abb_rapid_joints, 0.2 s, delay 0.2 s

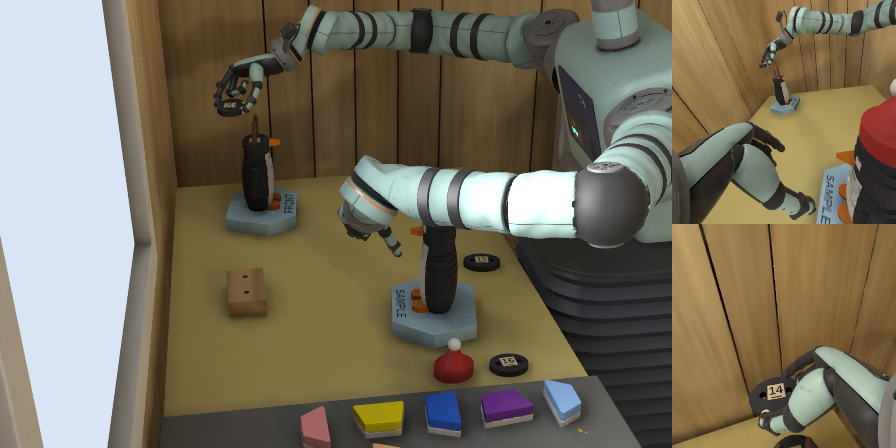R joints 76 65 -45 96 68 -66 122, 701 -206 229, 42 62 -67, 83 -56 0, 32, tips 11 9 104, 13 68 105, 6 38 52. L joints 83 84 -71 105 151 -61 -1, 490 198 151, -39 -32 -87, -64 77 0, 44, tips 13 0 104, 13 -77 105, 5 -36 62. Torso joints 151. Base. Camera 625 1424 805, -6 -89 -45, -100 8 -2
T_ROB_R: MoveAbsJ [75.8,65.3,-44.9,96.3,67.7,-65.6,122.0], vmax, fine, tool0;
T_ROB_R: g_MoveTo 31.8;
T_ROB_R: Set_thumb [11.5,8.6,104.4];
T_ROB_R: Set_index [13.1,68.4,105.4];
T_ROB_R: Set_middle [5.6,37.7,52.4];
T_ROB_L: MoveAbsJ [83.5,84.4,-71.0,104.6,151.5,-61.0,-1.1], vmax, fine, tool0;
T_ROB_L: g_MoveTo 44.1;
T_ROB_L: Set_thumb [12.8,-0.2,104.3];
T_ROB_L: Set_index [12.7,-77.5,105.3];
T_ROB_L: Set_middle [5.3,-36.4,62.0];
Set_torso [151.2];
Set_base [0.0,0.0,0.0];

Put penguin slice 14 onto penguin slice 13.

T_ROB_R: MoveAbsJ [70.6,70.9,-43.1,105.9,66.4,-65.8,127.0], vmax, fine, tool0;
T_ROB_R: g_MoveTo 16.5;
T_ROB_R: Set_thumb [13.5,20.6,103.4];
T_ROB_R: Set_index [14.0,56.4,104.3];
T_ROB_R: Set_middle [5.6,37.7,52.3];
T_ROB_L: MoveAbsJ [83.5,84.3,-71.0,104.5,151.5,-61.0,-1.1], vmax, fine, tool0;
T_ROB_L: Set_thumb [12.8,-1.1,104.3];
T_ROB_L: Set_index [12.7,-77.6,105.3];
T_ROB_L: Set_middle [5.3,-36.4,62.1];
Set_base [0.0,-0.1,0.0];
